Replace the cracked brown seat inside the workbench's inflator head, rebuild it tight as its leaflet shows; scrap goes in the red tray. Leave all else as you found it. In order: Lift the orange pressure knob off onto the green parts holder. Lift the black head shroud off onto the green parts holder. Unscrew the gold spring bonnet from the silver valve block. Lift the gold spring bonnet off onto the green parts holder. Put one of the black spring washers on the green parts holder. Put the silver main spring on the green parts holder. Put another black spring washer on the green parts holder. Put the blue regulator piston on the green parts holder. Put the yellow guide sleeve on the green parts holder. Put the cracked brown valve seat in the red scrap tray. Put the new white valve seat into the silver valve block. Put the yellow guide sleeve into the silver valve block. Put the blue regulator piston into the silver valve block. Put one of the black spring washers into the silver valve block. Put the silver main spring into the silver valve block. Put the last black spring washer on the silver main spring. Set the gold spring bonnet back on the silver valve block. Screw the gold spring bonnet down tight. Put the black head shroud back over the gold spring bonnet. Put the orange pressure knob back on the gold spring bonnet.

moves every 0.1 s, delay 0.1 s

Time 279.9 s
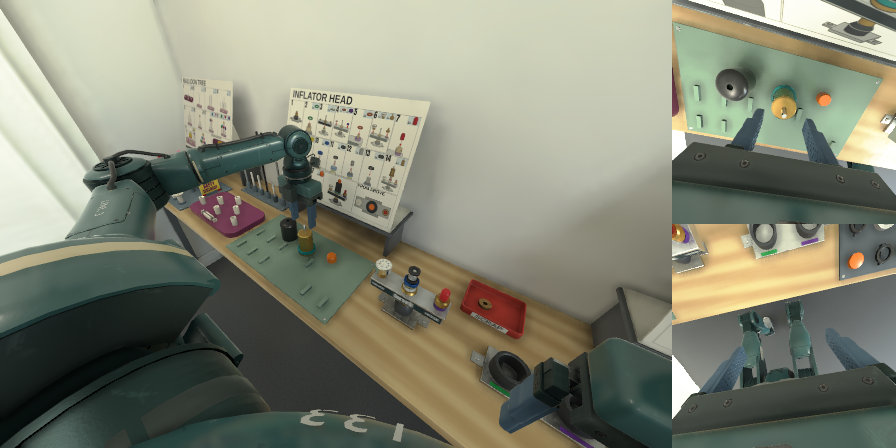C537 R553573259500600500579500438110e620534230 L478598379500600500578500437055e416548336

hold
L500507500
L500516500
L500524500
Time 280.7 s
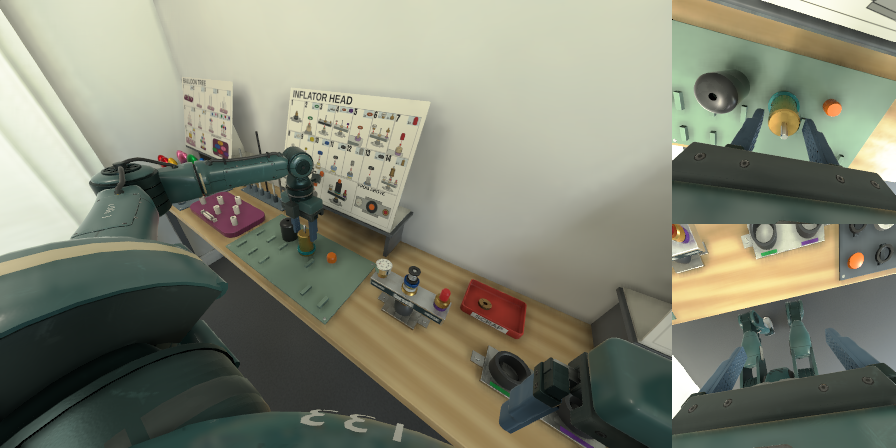C537 R553573259500600499579500438110e620534230 L479610378500600500578500437055e416550336

L500507500
hold
hold
L500500500500500500474
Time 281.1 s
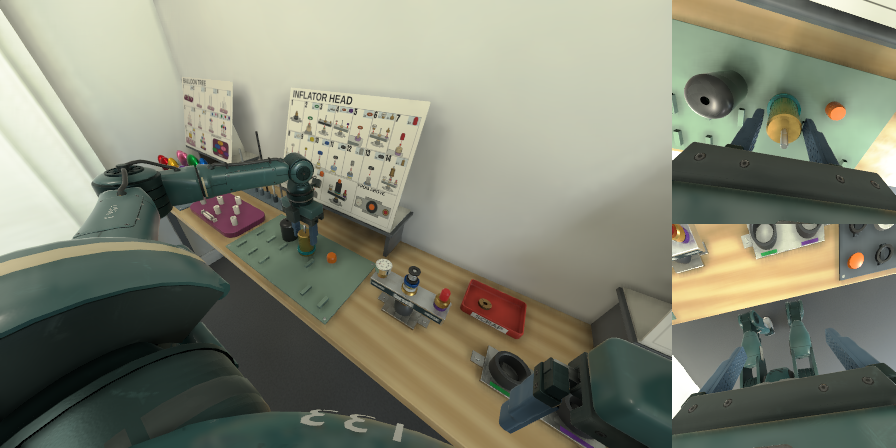C537 R553573259500600500579500438110e620534230 L479613378500600500578500437055e416551336

hold
hold
hold
hold
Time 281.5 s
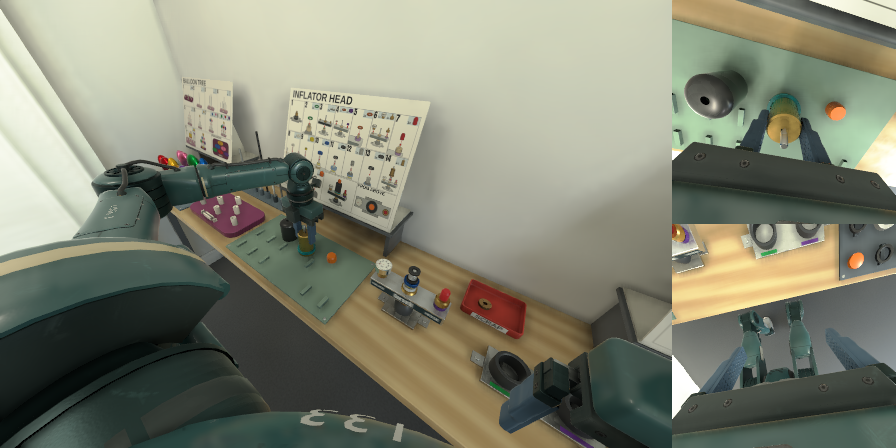C537 R553573259500600499579500438110e620534230 L479613378500600500578500437042e416551336

hold
L500495500
L500489500500499500500
L501480499500492500500e499493500
L503472497500485500500e499491500
L508466493500482500500e502491502
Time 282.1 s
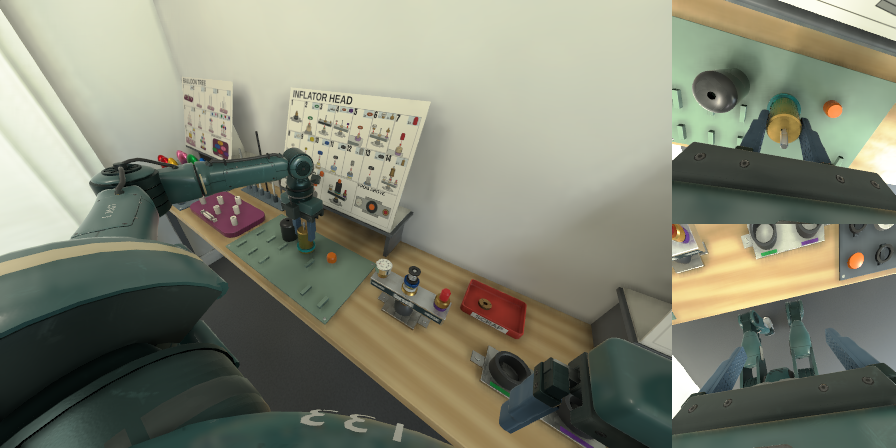C537 R553573259500600499579500438110e620534230 L479609378500600500581500441041e416550336

L514464489500482500500
L520465485499482500500
L524469481499482500500
L527474479500482500500
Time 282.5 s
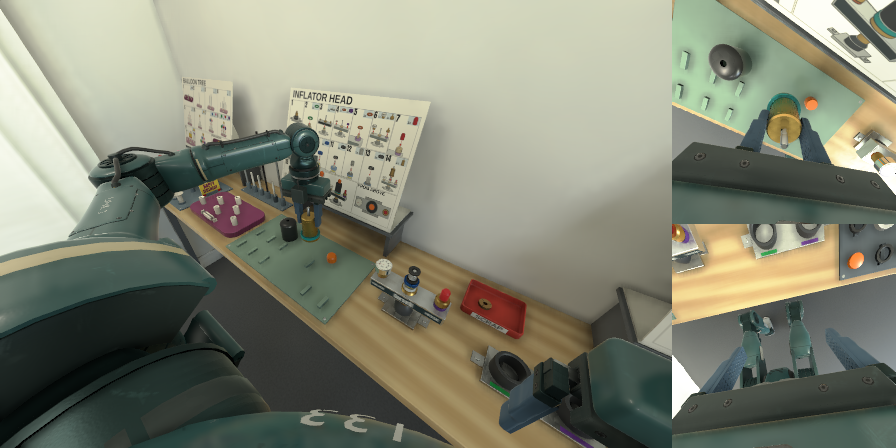C537 R553573259500600499579500438110e620534230 L484594374500600500594500466041e418546338

L529478477500482500500
L531480476500481500500
L532483475499481500500
L532486475499482499500
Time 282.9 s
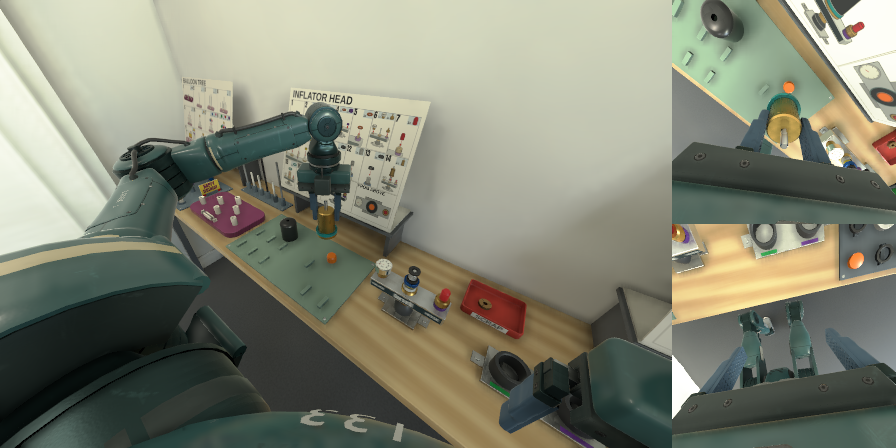C537 R553573259500600499579500438110e620534230 L496584364499600500600501493041e426544342

L533488474500482499500e526493509
L533490474500481500500e527490508
L533491473500481500500
L533493474499482500500
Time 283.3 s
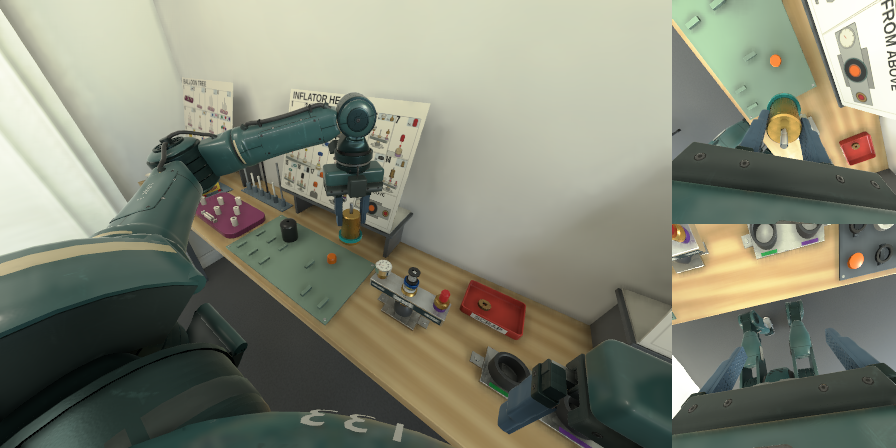C537 R553574259500600499579500438110e620534230 L511579353500600500598500520041e437542346

L534494474499482500500
L534496473500481500500
L534497473500481500500
L532499475500482500500
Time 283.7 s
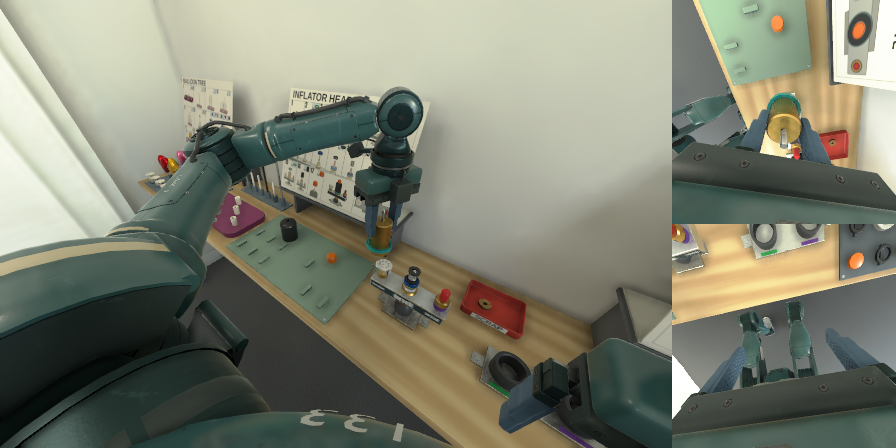C537 R553574259500600499579500438110e620534230 L525576341500600500588500547041e452539348

L529500477500482500500
L524502481500481499500
L517504486500481499500e516496498
L509509493500482500500
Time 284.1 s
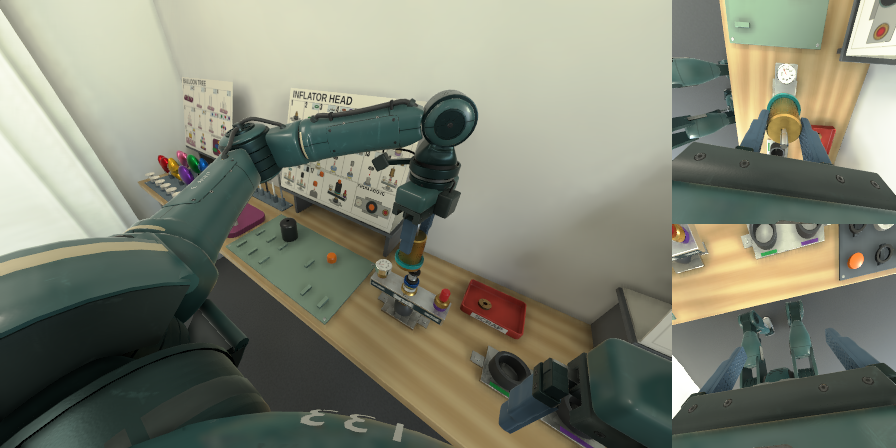C537 R553574259500600499579500438110e619534230 L538577331500600500572500569041e465538348

L503511498500483500500
L500509500499489500500
L500504500
L500501500500500500500
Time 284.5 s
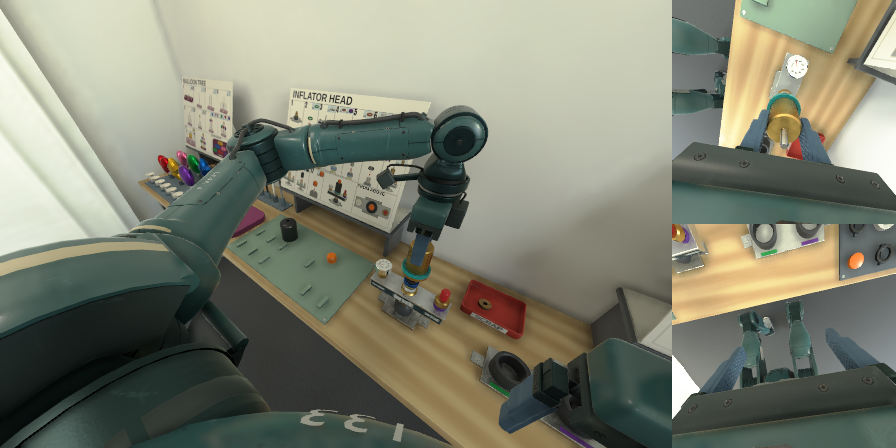C537 R553574259500600499579500438110e620534230 L540581329500600500554500584041e467538347

hold
hold
L500505500
L500511500
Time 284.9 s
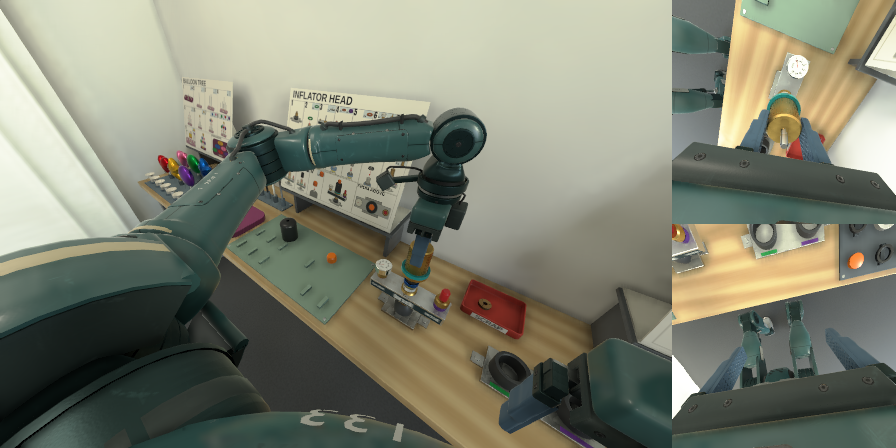C537 R553574259500600499579500438110e620534230 L540581329500600500554500584041e467539347

L500518500
L500522500
L500521500
L500516500
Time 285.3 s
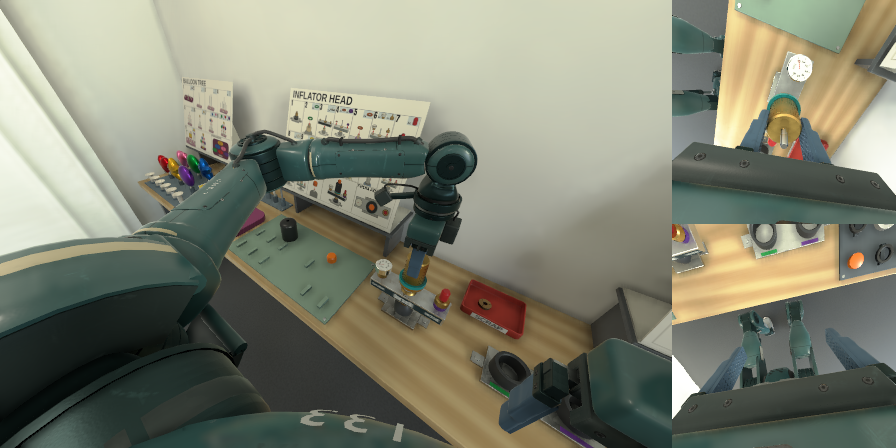C537 R553574259500600499579500438110e620534230 L540590329500600500554500584041e467542348

L500510500
L500505500
hold
hold
L500502500500523500500
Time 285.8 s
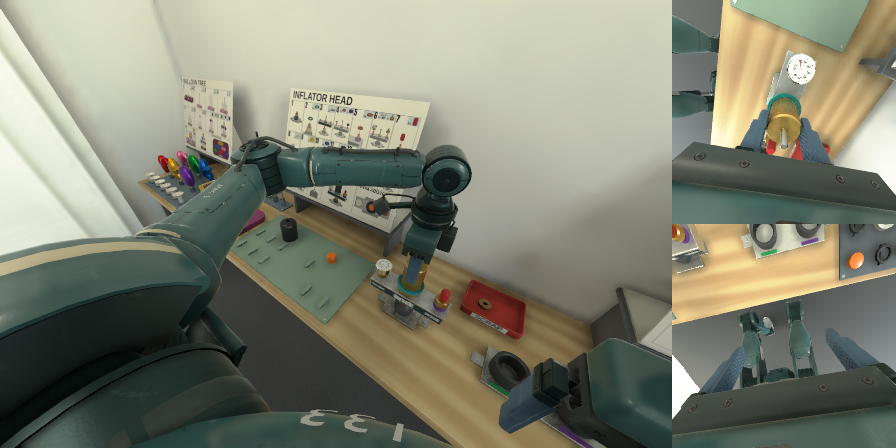C537 R553574259500600500579500438110e620534230 L540593329500600500554500584041e467545348

L500502500500546500500e500500500
L500502500501554500500
L500502500501555499500
L500502500500556499500e498500500
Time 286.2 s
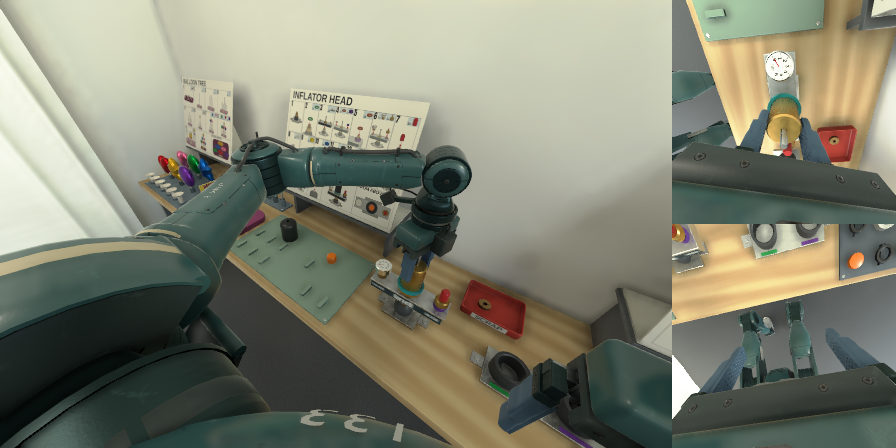C537 R553574259500600500579500438110e620534230 L540594329500600500589500545041e467545348

L500502500500556499500
L500502500500556499500
L500502500500555499500
L500502500500555499500
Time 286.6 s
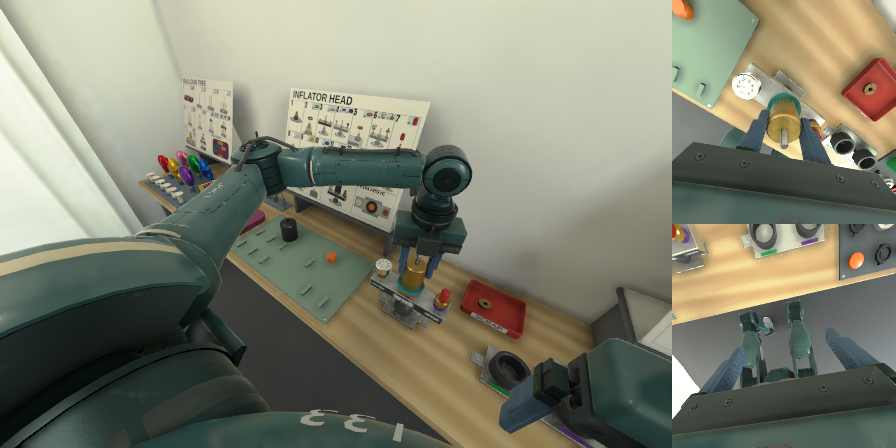C537 R553573259500600500579500438110e620534230 L540593329500600500594500465041e467545348

L500502500500556499500e498500500
L500502500500556499500
L500502500500556499500
L500502500500555500500
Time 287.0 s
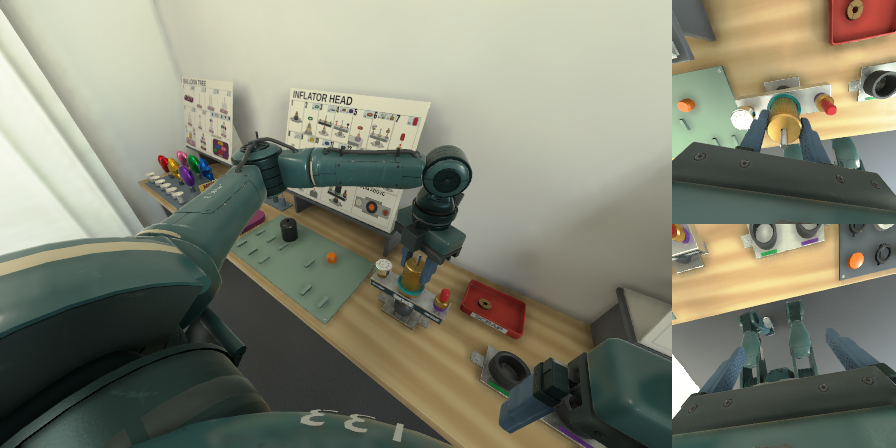C537 R553574259500600500579500438110e620534230 L540593329500600500538500407041e467545348

L500502500500556500500e499501501
L500502500500556500500
L500502500500555500500
L500502500500556499500e499501501
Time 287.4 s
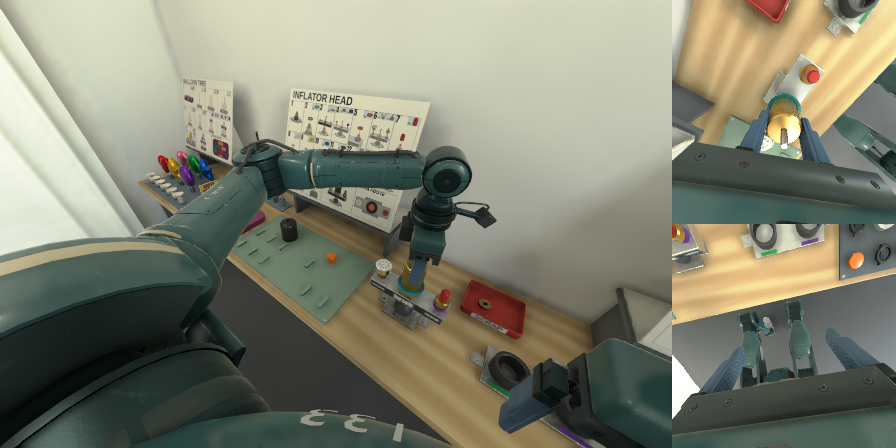C537 R553574259500600500579500438110e620534230 L540594329500600500458500409041e467546348

L500502500500556499500
L500502500500556499500
L500502500501555499500e499500501
L500502500501556499500
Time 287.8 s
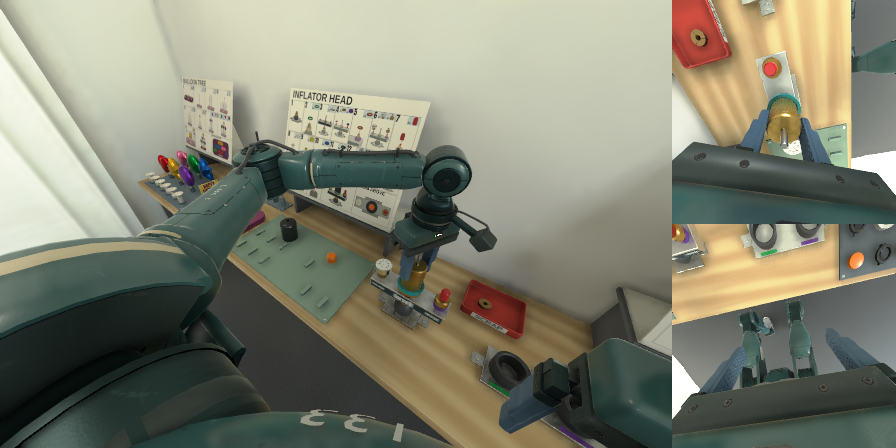C537 R553573259500600499579500438110e620534230 L540593329500600500405500470041e467546348

L500502500500556499500
L500502500500556499500e499500501
L500502500500555499500
L500502500500555499500
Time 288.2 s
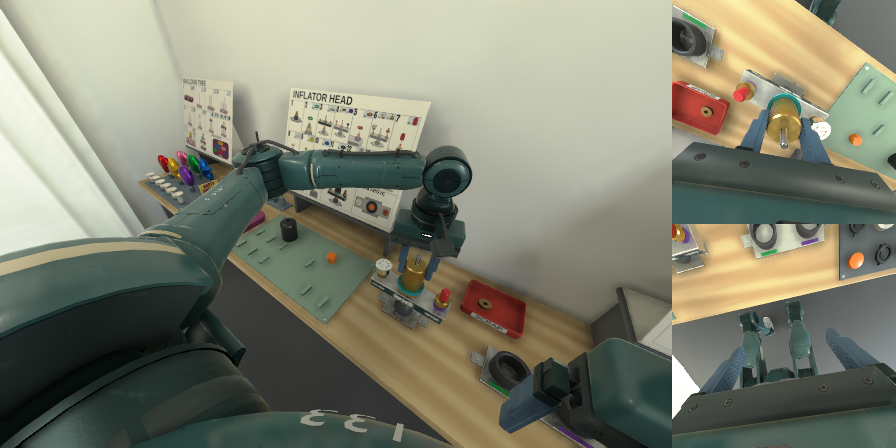C537 R553573259500600500579500438110e620534230 L540594329500600500413500550041e467546348

L500502500500556499500
L500502500500556499500e500500500
L500502500500552499500
L500502500500533500500
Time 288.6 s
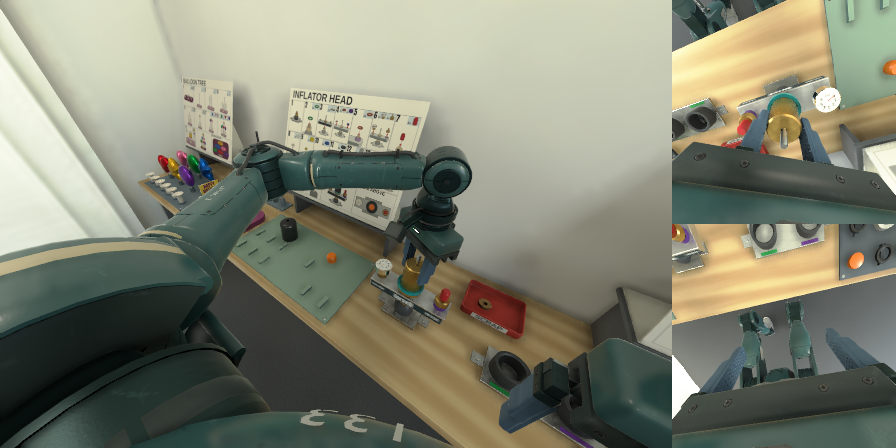C537 R553573259500600500579500438110e620534230 L540594329500600500477500597041e467546348

L500502500500512500500
hold
hold
L500500500
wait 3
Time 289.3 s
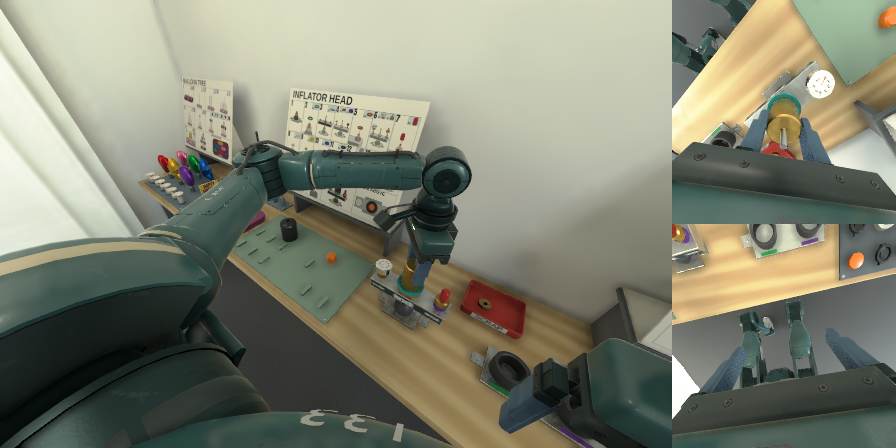C537 R553574259500600499579500438110e620534230 L540594329500600500506500600041e467546348

L500501500500478500510
L500502500500455500508
L500502500499446500500
L500501500499445500500e500500500
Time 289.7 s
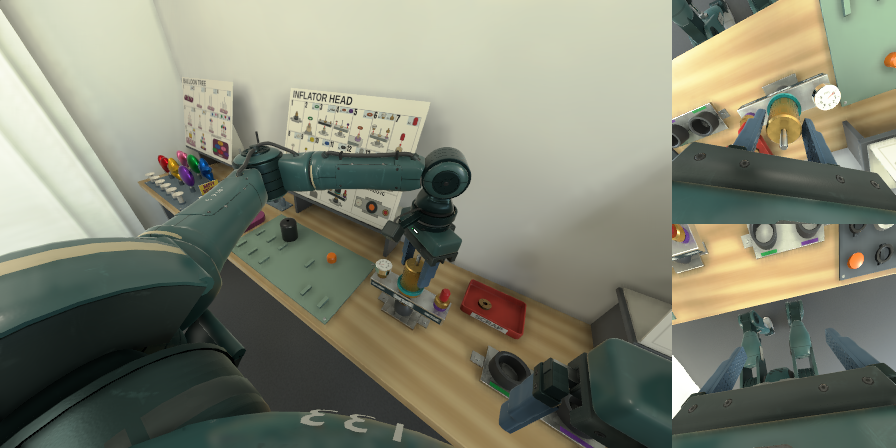C537 R553574259500600499579500438110e620534230 L540594329500600500464500593049e467547348

L499500500500445501500
L500500500500445501500
L500500500500445500500e501497500
L500500500500445500500
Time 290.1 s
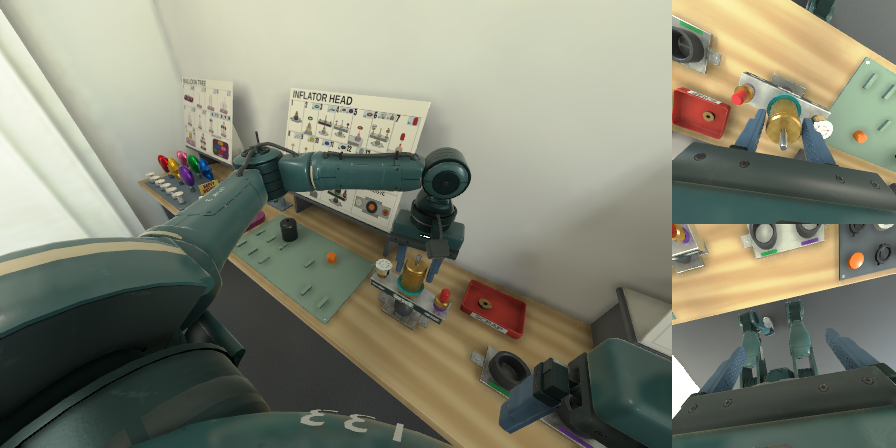C537 R553573259500600499579500438110e620534230 L540594329500600500407500537049e467547348

L500500500500445500500
L500500500500445500500
L500500500499446500500
L500500500499445500500e501497500
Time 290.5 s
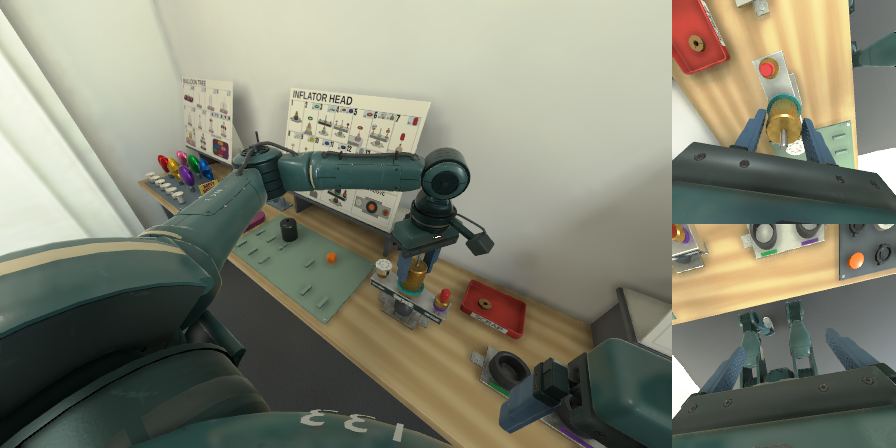C537 R553573259500600500579500438110e620534230 L540594329500600500410500456049e467547348

L500500500500445501500
L500500500500445501500
L500500500500445500500
L500500500500445500500
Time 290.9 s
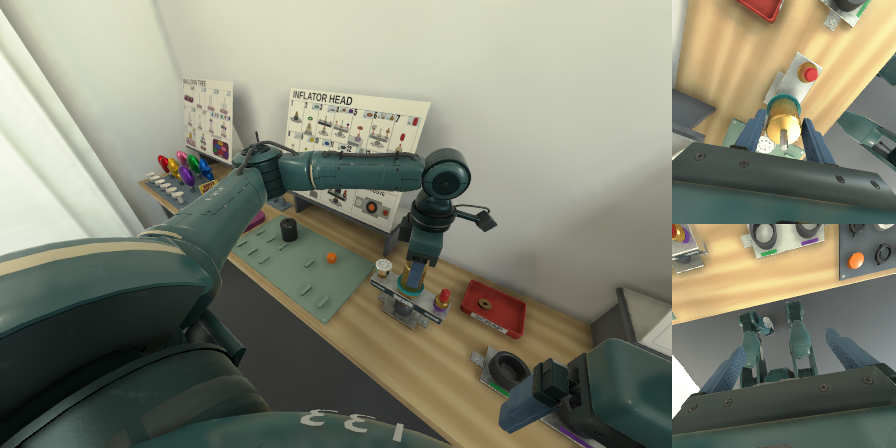C537 R553574259500600499579500438110e620534230 L540594329500600500471500404049e467546348

L500500500499446500500e501498500
L500500500499446500500
L500500500500445500500
L500500500500445500500
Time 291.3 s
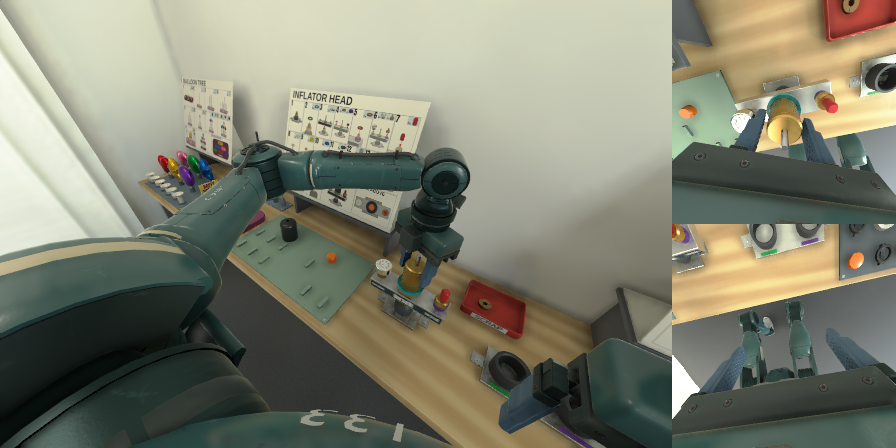C537 R553574259500600499579500438110e620534230 L540594329500600500550500413049e467546348

L500500500500445500500e500498501
L500500500499445500500
L500500500499445500500
L500500500500445501500
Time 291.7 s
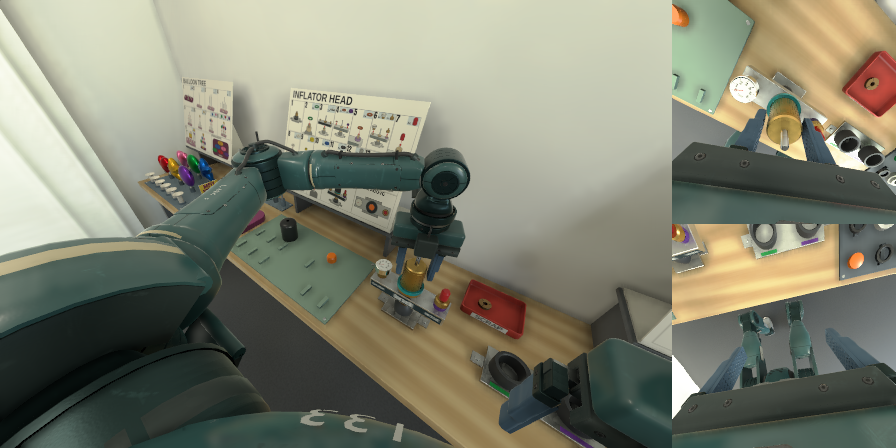C537 R553574259500600499579500438110e620534230 L540594329500600500598500478049e467546348

L500500500500445501500e500498501
L500500500500445500500
L500500500500446500500
L500500500500453500480
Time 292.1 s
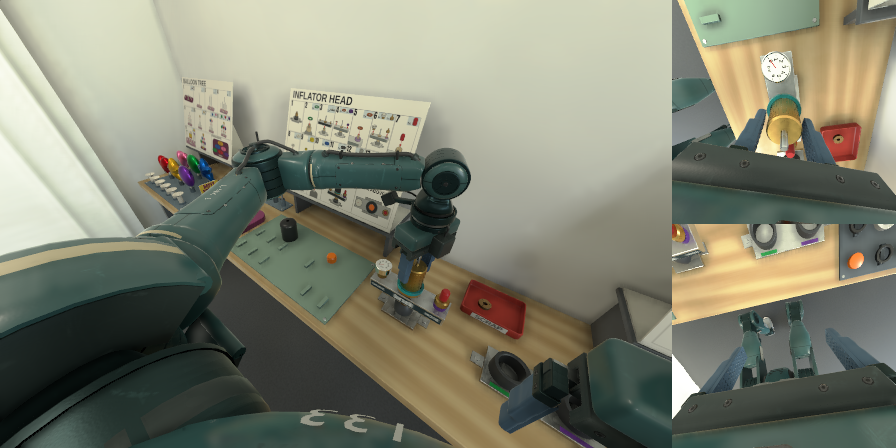C537 R553574259500600500579500438110e620534230 L540594329500600500582500557049e467546348

L500500500500491500500e499499501
L500500500500532500500
L500500500500551500500
L500500500500555499500e499499501
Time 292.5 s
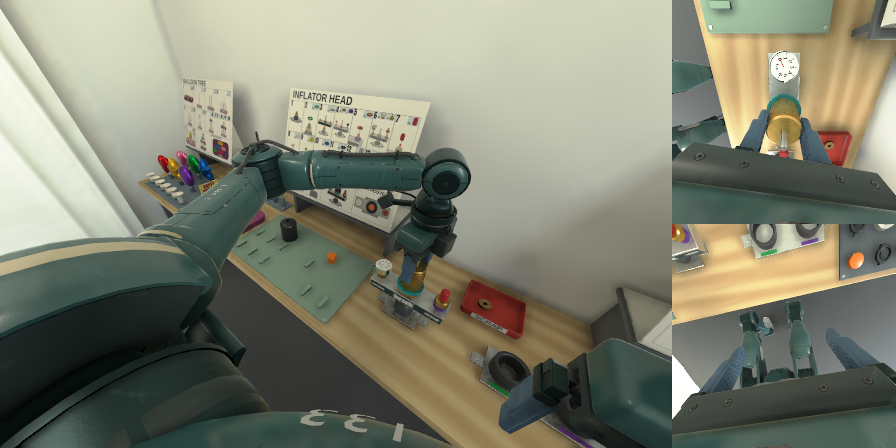C537 R553574259500600499579500438110e620534230 L540594329500600500585500553042e467546348

L500500500500555499500
L500500500500555499500
L500500500500555499500
L500500500500555499500e499499501
